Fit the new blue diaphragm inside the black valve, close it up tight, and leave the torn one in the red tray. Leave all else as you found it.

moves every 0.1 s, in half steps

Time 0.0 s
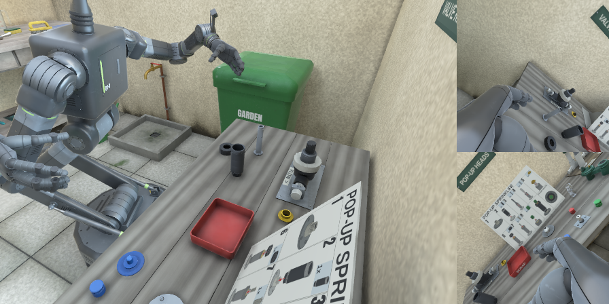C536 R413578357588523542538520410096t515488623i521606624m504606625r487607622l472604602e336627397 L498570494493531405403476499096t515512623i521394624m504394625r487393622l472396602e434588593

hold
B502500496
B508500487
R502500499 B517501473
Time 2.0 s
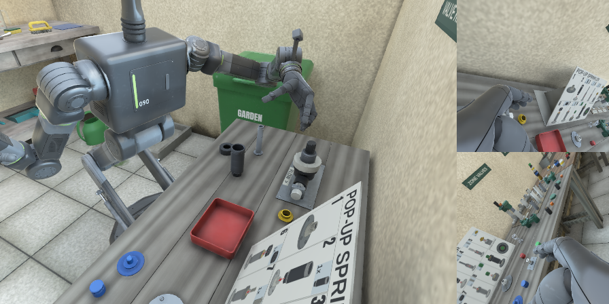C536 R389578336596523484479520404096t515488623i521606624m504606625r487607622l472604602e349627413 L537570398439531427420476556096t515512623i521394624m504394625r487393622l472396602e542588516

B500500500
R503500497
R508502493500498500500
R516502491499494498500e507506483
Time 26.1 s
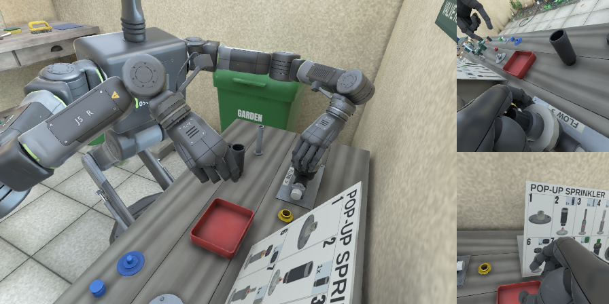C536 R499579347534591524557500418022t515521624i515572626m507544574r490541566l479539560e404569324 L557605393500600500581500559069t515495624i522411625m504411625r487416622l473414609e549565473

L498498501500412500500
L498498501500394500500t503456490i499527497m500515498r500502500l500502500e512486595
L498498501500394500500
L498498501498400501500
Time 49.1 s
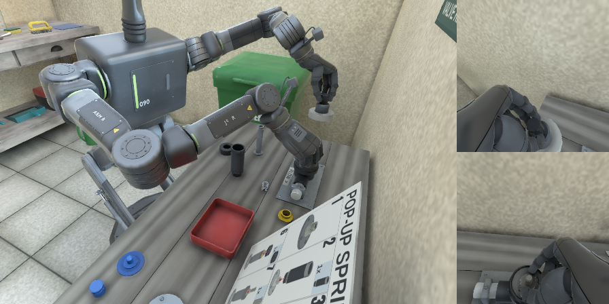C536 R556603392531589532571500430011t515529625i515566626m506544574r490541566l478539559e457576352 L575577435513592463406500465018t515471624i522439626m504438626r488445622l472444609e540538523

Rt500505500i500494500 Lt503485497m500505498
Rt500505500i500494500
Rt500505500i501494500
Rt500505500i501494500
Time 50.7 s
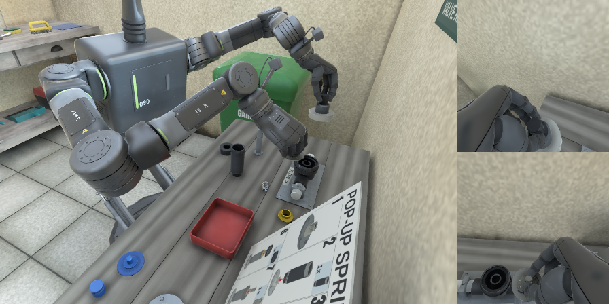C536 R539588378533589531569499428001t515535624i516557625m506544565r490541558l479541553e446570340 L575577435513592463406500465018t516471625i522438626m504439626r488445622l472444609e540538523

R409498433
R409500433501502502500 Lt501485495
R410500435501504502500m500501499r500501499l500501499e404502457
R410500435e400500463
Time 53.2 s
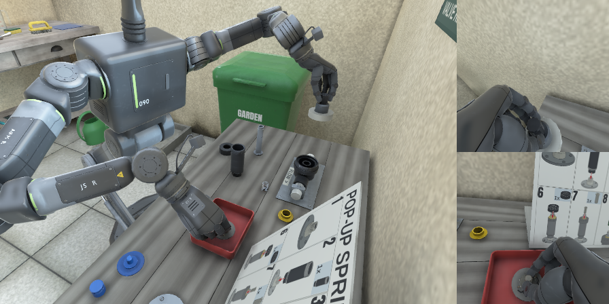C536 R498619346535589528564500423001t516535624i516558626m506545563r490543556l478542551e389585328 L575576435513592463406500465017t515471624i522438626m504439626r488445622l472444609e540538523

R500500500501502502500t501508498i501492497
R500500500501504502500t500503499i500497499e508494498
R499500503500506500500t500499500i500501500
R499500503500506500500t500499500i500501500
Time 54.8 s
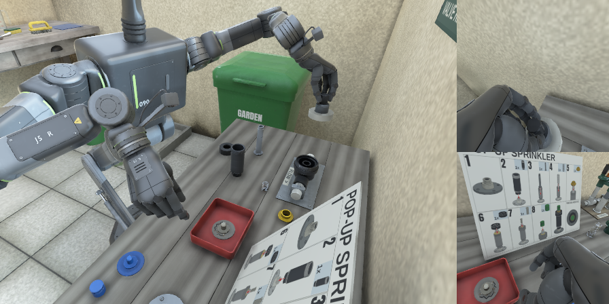C536 R475594336540591512527501404019t515523624i515570626m507543573r490540565l478540559e378571326 L575576435513592463406500465017t515472624i521439626m504439626r488445622l472444609e540538523

R390504458499538504500
R394512458499538504500
R411536466499536504500
R431562474499532504500l501500500
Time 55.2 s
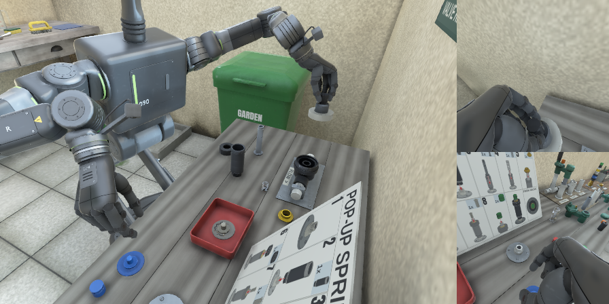C536 R456595328539592502504501400019t515523624i515570626m507543574r490540566l478539560e360566332 L575576435513592463406500465017t515472624i521439626m504439626r488445622l472444609e540538523

R459570484499524504500
R481562493499514504500
R496536499499506503500
hold
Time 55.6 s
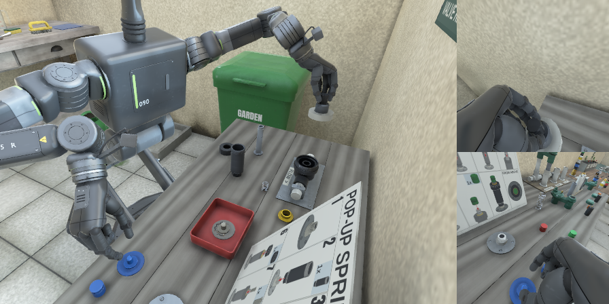C536 R449608325537593496489500401019t515523624i515570626m507543574r490540566l479539560e357568334 L575576435513592464406500465017t515472624i521439626m504439626r488445622l472444609e540538523

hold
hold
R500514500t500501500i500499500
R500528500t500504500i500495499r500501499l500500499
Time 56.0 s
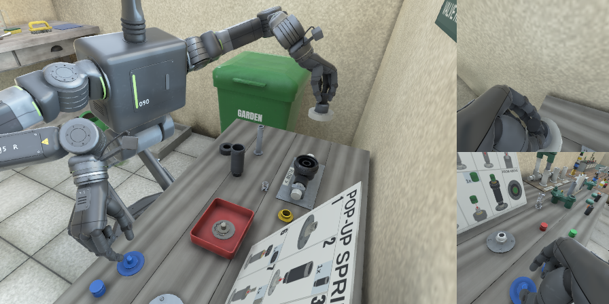C536 R449610325536593496489500401018t515524624i515570626m507543574r490540566l479539560e357568334 L575576435513592463406500465017t515472624i521439626m504439626r488445622l472444609e540538523

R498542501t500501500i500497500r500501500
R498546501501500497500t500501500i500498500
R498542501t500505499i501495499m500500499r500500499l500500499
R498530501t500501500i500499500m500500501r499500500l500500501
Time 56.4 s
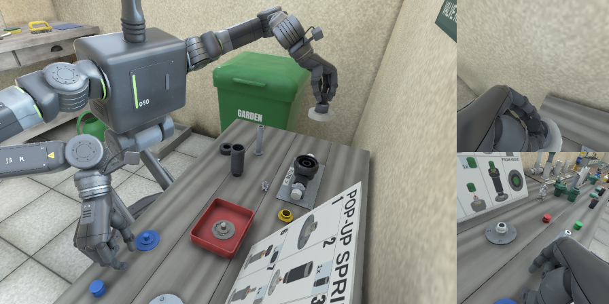C536 R449619325537593496489500401011t515528624i516565625m507543573r490540565l479539559e357570334 L575576435513592463406500465017t515472624i521439626m504439626r488445622l472444609e540538523

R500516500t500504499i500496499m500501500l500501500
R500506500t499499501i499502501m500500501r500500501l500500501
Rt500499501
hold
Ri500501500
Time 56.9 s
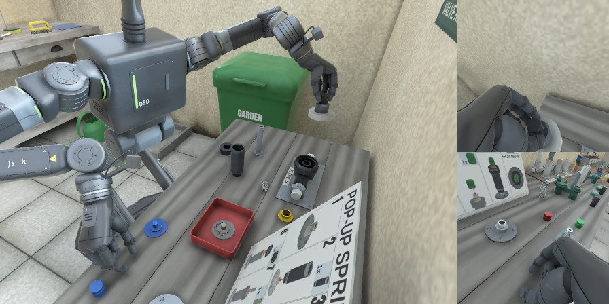C536 R449620325537593496489500401013t515527625i515567626m507543574r490540566l479539560e357570334 L575576435513592463406500465017t515472624i521439626m504439626r488445622l472444609e540538523

R500490500500496500500t500498500i500502500
R500474500500490500500
R501462502500480500500
R503458510500470500500
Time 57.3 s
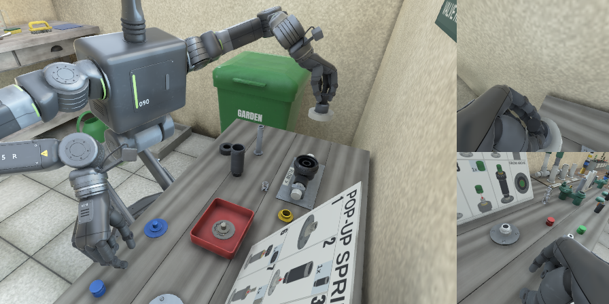C536 R449615325537593500498501400016t515525625i515568626m507543574r490540566l479539560e355568335 L575576435513592463406500465017t515472624i521439626m504439626r488445622l472444609e540538523

R506466517500462500500
R510480524500460500500
R512492530500458500500
R514496531499458498500
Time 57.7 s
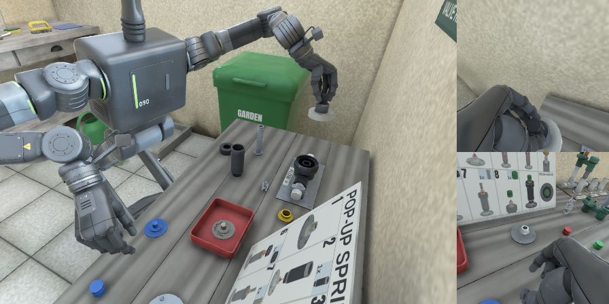C536 R451612331536593510526500403016t515525625i515568626m507543574r490540566l479539560e349563338 L575576435513592463406500465017t515472624i521439626m504439626r488445622l472444609e540538523

R512496532499460498500
R512496530500460500500
R514496531500460500500
R514496529500460500500
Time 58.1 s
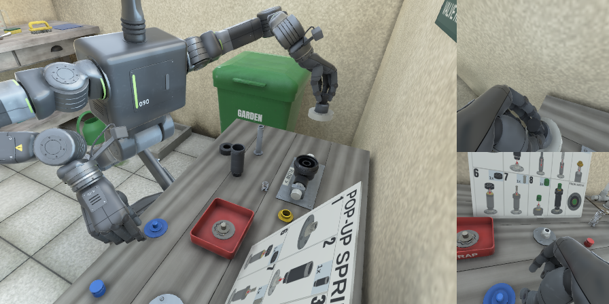C536 R454611337532593519551500414016t515525625i515568626m507543574r490540566l479539560e347561340 L575576435513592463406500465017t515472624i521439626m504439626r488445622l472444609e540538523

R514496531500460500500
R514496531500458500500
R514496529500460500500
R514496529500460500500
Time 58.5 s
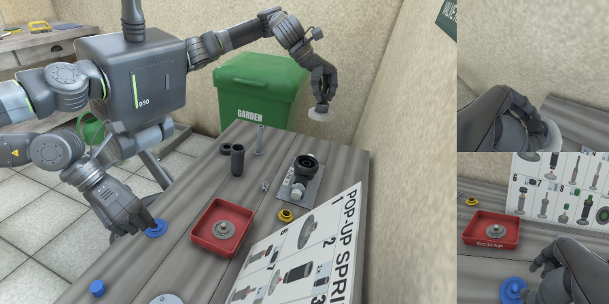C536 R456610343525593527573500432016t515525625i515568626m507543574r490540566l479539560e347561340 L575576435513592463406500465017t515472624i521439626m504439626r488445622l472444609e540538523

R510496526499466498500
R509498520499474498500
R506498513500484500500
hold
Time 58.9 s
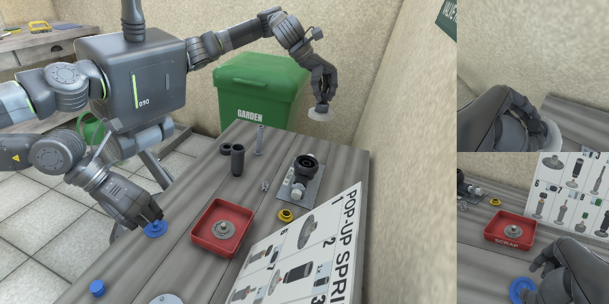C536 R458610347521593531583500444016t515525625i515568626m507543574r490540566l479539560e348562339 L575576435513592463406500465017t515472624i521439626m504439626r488445622l472444609e540538523

hold
R498500501
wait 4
R501500502
hold
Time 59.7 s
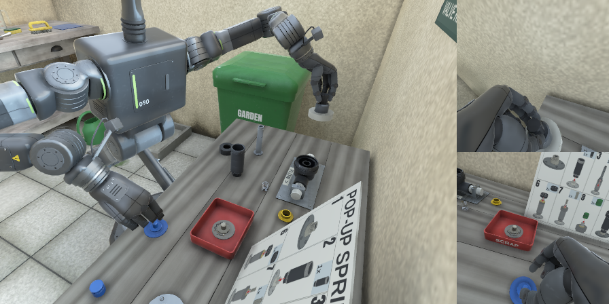C536 R458610347521593531583500444016t515525625i515568626m507543574r490540566l479539560e348562339 L575576435513592463406500465017t515472624i521439626m504439626r488445622l472444609e540538523

hold
R498500501
hold
R498504501t500502500i500499500
R500520500
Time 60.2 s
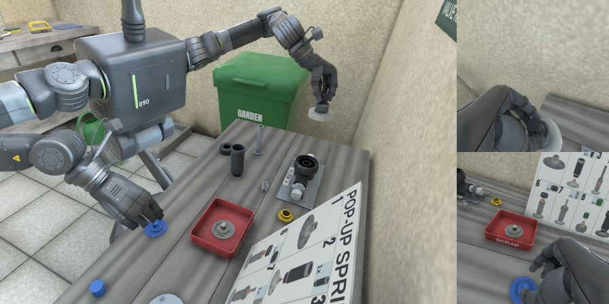C536 R457610347521593531583500444016t515525625i515568626m507543574r490540566l479539560e348562339 L575576435513592463406500465017t515472624i521439626m504439626r488445622l472444609e540538523

R500540500
R497550499
R497544499502500499500
R497526499
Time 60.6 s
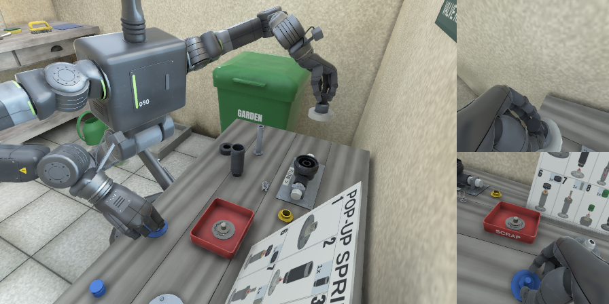C536 R457618347521593531583500444014t515527625i515567626m507543574r490540566l479539560e349563339 L575576435513592463406500465017t515472624i521439626m504439626r488445622l472444609e540538523

R500510500
hold
hold
hold
Rt500506500i500493500
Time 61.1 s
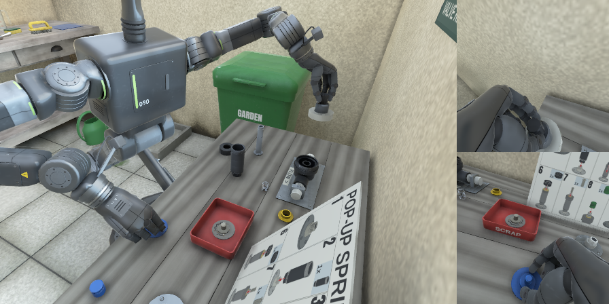C536 R457620347521592532583500444014t515527625i515567626m507543574r490540566l479539560e349563339 L575576435513592463406500465017t515472624i521439626m504439626r488445622l472444609e540538523

hold
Rt500505500i501493500
Rt500505500i501493500
Rt500505500i501493500
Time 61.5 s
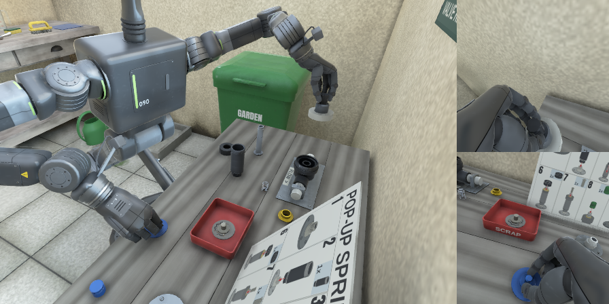C536 R457620347521592532583500444003t515533625i516559626m507543574r490540566l479539560e349563339 L575576435513592463406500465017t515472624i521439626m504439626r488445622l472444609e540538523

Rt500502499
Rt500505498i501493497m500500499r500500499l500500499
Rt501510497i502490496m500500497r500500497l501500497
Rt501514496i502488495
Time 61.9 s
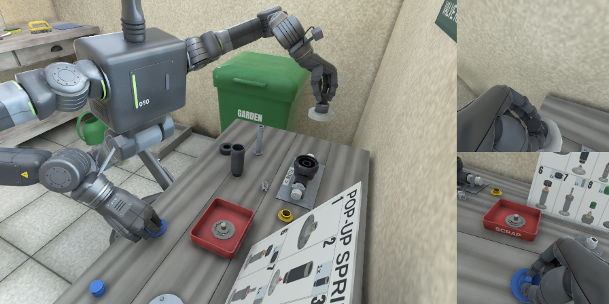C536 R457620347521592532583500444002t515533625i516556626m507543573r490540565l479539559e349563339 L575576435513592463406500465017t515472624i521439626m504439626r488445622l472444609e540538523

Ri502489496m500500497r500500497l501501497
R500488500t502514496i502488496m500500497r500500497
R498466501m500500497r500500497l500500498
R501436502t502513496m500500497r500500497l500500498
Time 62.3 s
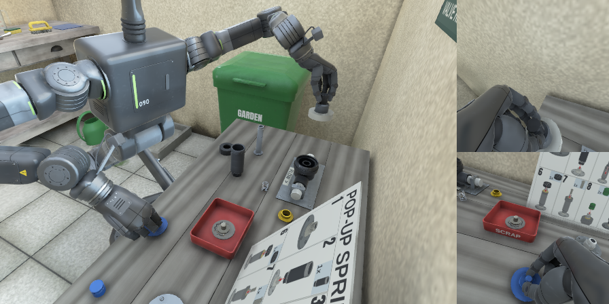C536 R457618347521592532583500444000t515535625i517557626m507543569r490540561l479540555e348563339 L575576435513592464406500465017t515472624i521439626m504439626r488445622l472444609e540538523

R503410503500502500500
R514396506500504500500i501487495m500500497r500501497l500501498
R530392514
R552406525500504500500m500500497l500501498e575522453
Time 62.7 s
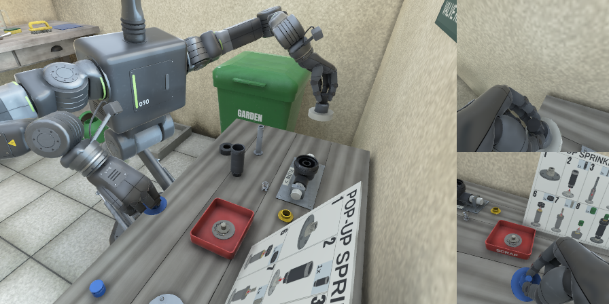C536 R460598348522593531582500443000t515535625i516557626m507543566r490541558l479541553e351563337 L575576435513592463406500465017t515472624i521439626m504439626r488445622l472444609e540538523

R574428535500504500500t503512496m500501498r499501498
R593452541498506501500
R603476547500506500500
R608490547500506500500i502488496m500501499r500502499l500501499
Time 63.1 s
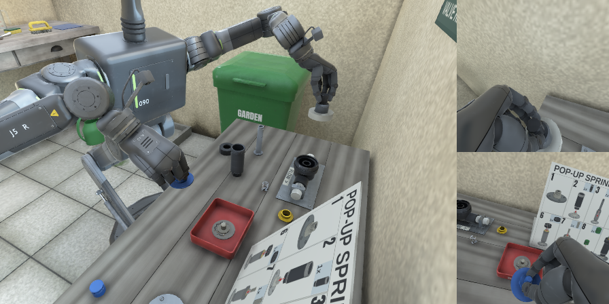C536 R477588356522593530580500440001t515534625i516556626m507544564r490542556l478541551e377569326 L575577435513592464406500465017t515472624i521439626m504439626r488445622l472444609e540538522

R608498547
R608498547499504498500e646506495
R606500550499506498500e636500505
R606498550499506498500
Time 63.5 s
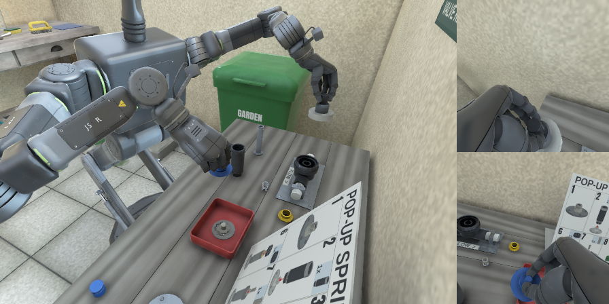C536 R498588365523593529578500438002t515534624i516556626m507545563r490543556l478542551e406571325 L575577435513592464406500465017t515472624i521439626m504439626r488445622l472444609e541538522

R606500550500506500500
R606498548500506500500
R603500547
R606498548499504498500
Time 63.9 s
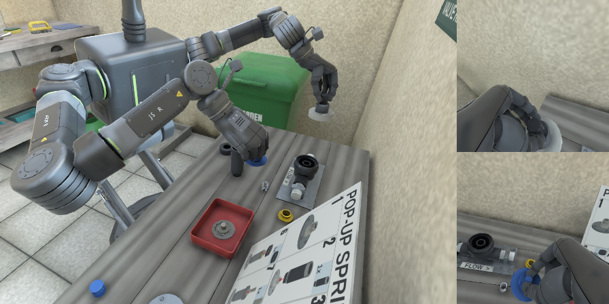C536 R520588375524593529576501435002t515534624i516556626m507545563r490543556l478542551e431570331 L575576435513592464406500465017t515472624i521439626m504439626r488445622l472444609e540538522

R606498548499506498500e599486552
R606498548499506498500e595482560
R605498546499506498500e588482566
R601508545499506498500e581490569
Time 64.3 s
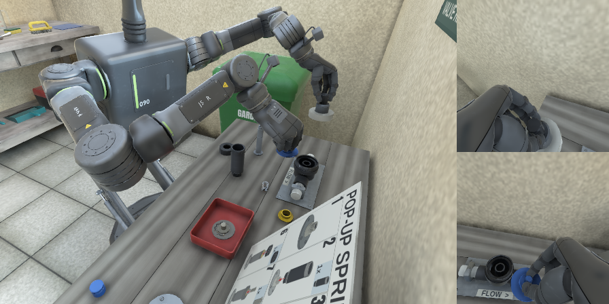C536 R541588385525593528573501432002t515534624i516556626m507545563r490543556l478542551e450567343 L575576435513592463406500465017t515472624i521439626m504439626r488445622l472444609e540538523

R593526541499506498500e570500568
R569542530
R539550517
R512544505499502498500
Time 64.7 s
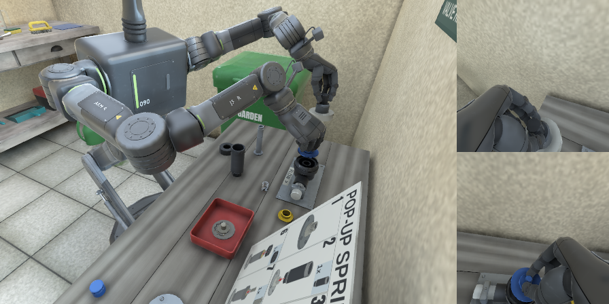C536 R556595392525593526572500430002t515534624i516556626m507545563r490543556l478542551e460569354 L575577435513592463406500465017t515472624i521439626m504439626r488445622l472444609e540538522

hold
hold
hold
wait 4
R496498499
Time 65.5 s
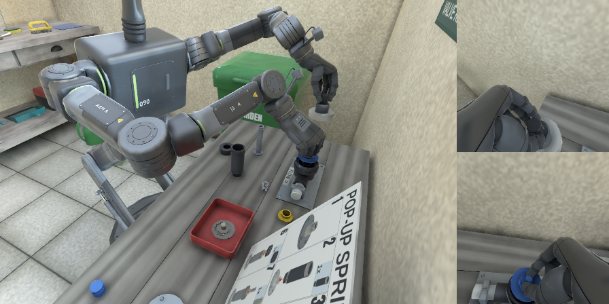C536 R556598392526593526571500430002t515534624i516556626m507545563r490543556l478542551e460571355 L575577435513592463406500465017t515472624i521439626m504439626r488445622l472444609e540538523

hold
hold
R497496499
hold
R497498499
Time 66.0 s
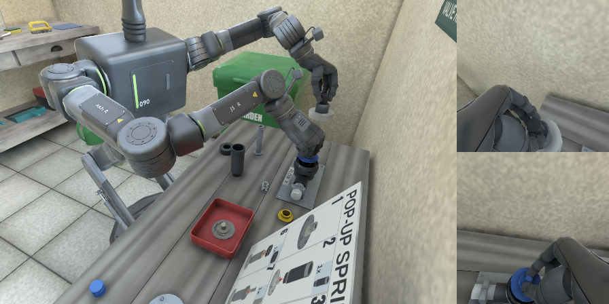C536 R556598392526593526571500430002t515534624i516556626m507545563r490543556l478542551e460571354 L575577435513592463406500465017t515472624i521439626m504439626r488445622l472444609e540538523

R497506499
R497512497 Lt503485496i499510497m500505497
R497516497
R497516497
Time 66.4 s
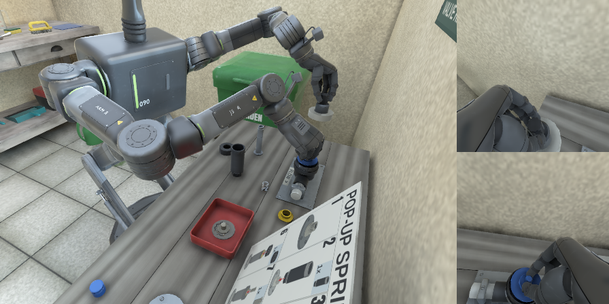C536 R556600391526593526571500430002t515534624i516556626m507545563r490543556l478542551e460572354 L575577435513592463406500465017t516472624i521439626m504439625r488445622l472444609e540538523

R497514499
R497512499
R497508499
hold
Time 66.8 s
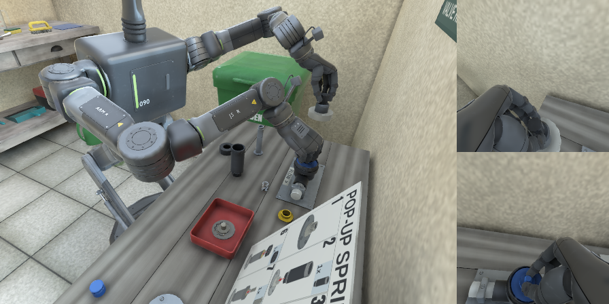C536 R556602391526593526571499430002t515534625i516556626m507545563r490543556l478542551e459574354 L575576435513592463406500465017t516472624i521439626m504440625r488445622l472444609e540538523

Lt500485496m500504499
hold
hold
hold
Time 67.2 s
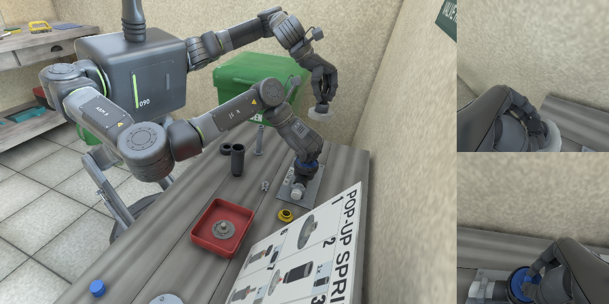C536 R556602391526593526571499430002t516534625i516556626m507545563r490543556l478542551e459574354 L575577435513592463406500465017t515471624i521439626m503439625r488445622l472444609e540538523

hold
R497498499
R498494501
hold
R499496503
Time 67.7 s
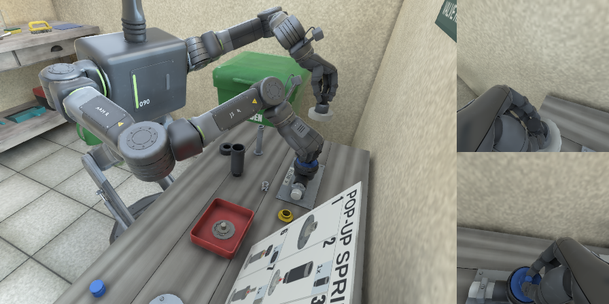C536 R556602391526593526571500430002t515534625i516556626m507545563r490543556l478542551e460573354 L575577435513592463406500465017t515471624i521439626m503439625r488445622l472444609e540538522

R497500503
R496502501
R498504501
R498504501
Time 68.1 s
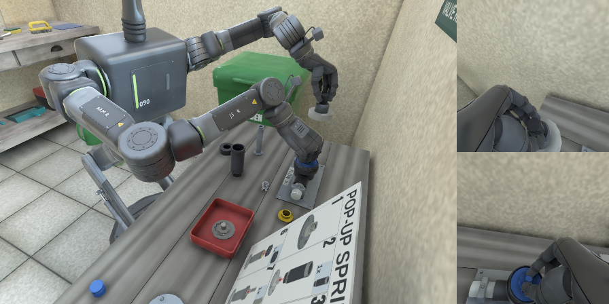C536 R556602391526593526571500430002t515534624i516556626m507545563r490543556l478542551e460574354 L575577435513592463406500465017t515471624i521439626m503439625r488445622l472444609e540538522

hold
hold
R497500499500498500500t502510497i501491497
R497498499500496500500t501503499i500497499
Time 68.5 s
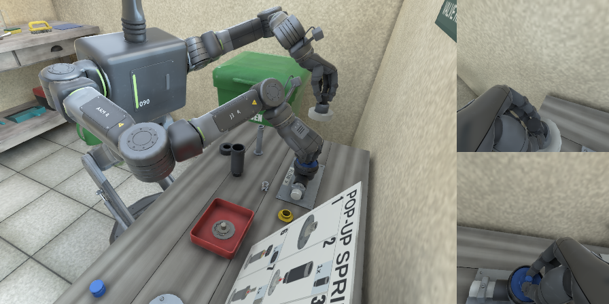C536 R556603391526593526571500430002t515534624i516557626m507545563r490543556l478542551e459574354 L575577435513592463406500465017t515471624i521439626m503439625r488445622l472444609e540538523

R497498499500494500500t500499500i500501500
R498498501500494500500t500499500i500501500
R498498501500494500500t500498500i500502500
R497492499t500498500i500502500
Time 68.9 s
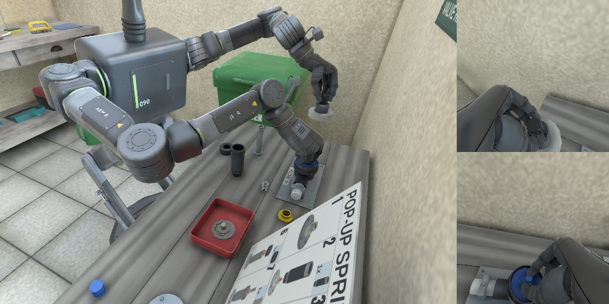C536 R556603392525593527574500433005t515532625i516559626m507545563r490543556l478542551e459574354 L575577435513592463406500465017t515471624i521439626m503439625r488445622l472444609e540538523

R497474499t500495500i499507500m500500502r500499501l500499501e499482496
R493454498501502497500t500490500i499511500m500501504r500499502l501497503e500472494
R470438491t500489500i499513499m500500505r500498506l501498505
R441438481501502497500t500493500i500508499m499498507r500499504l500499503
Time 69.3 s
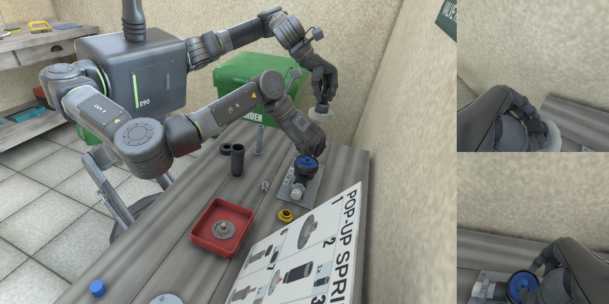C536 R554596391526593528574500433020t515523625i515569626m507546567r490542559l478540554e458570352 L575577435513592463406500465017t515471624i521439626m503439625r488445622l472444609e540538523

R415456471503502497500r500499507l500501504
R399486465m500499505r500499505l500500503
R394520465504502499500m500500502r500499503e417524437 Lt500486496i499511496
R402546469504504499500m500500502r500500501l500500501
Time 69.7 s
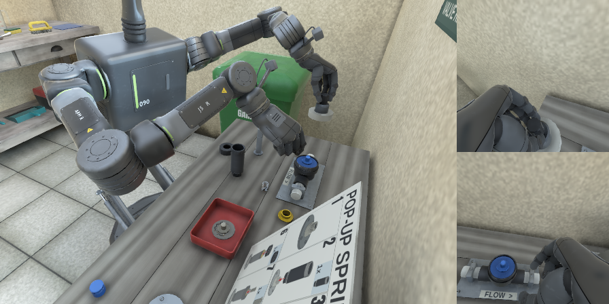C536 R537591384528592529573499432024t515520625i515573625m506543573r490540565l478540558e445571340 L575577435513592463406500465017t515472624i521439626m503439625r488445622l472444609e540538523

R429576476r500500501l501500501
R458594486502502499500
R482588495
R492568501500502500500l500499501
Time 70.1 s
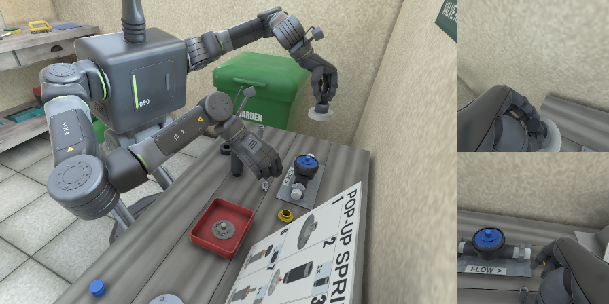C536 R527607381529591530572500430024t515520625i515573625m506543574r490540566l479540559e434582336 L575577435513592463406500465018t514472624i521439625m503439625r488445622l472444609e540538523

R498536501
R498514501
hold
hold
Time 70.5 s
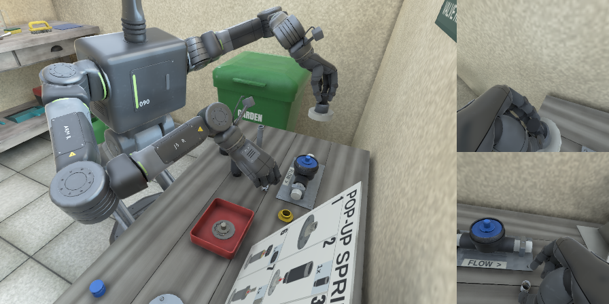C536 R527612381529591529571500430024t515520625i515573625m506543574r490540566l478539559e433585336 L575576435513592463406500465018t514472624i521439625m503439625r488445622l472444609e540538523

R498516501t500505500i500496500e497502499
R499532503
R499540503t500501500i500499500
R499534503t500505499i500496499m500500499r500500499
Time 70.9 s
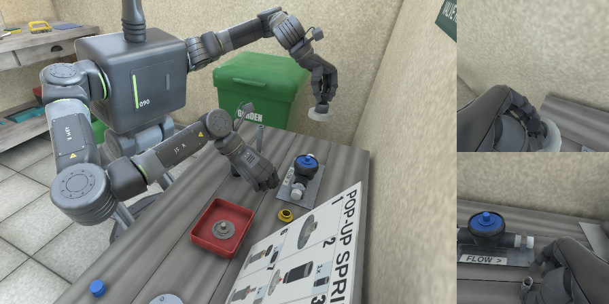C536 R527617381529591529571500430018t515524625i515571625m506543574r490540566l478539559e433587336 L575577435513592463406500465018t514472624i521439625m503439625r488445622l472444609e541538523

R498520501502500499500t500501500i500499500m500501500r499500500
Rt500503499i500498500r500500499
Rt500506498i500494499m500500499r500500498l501501498
Rt500499500i499500500m500500501r500500501l501500500
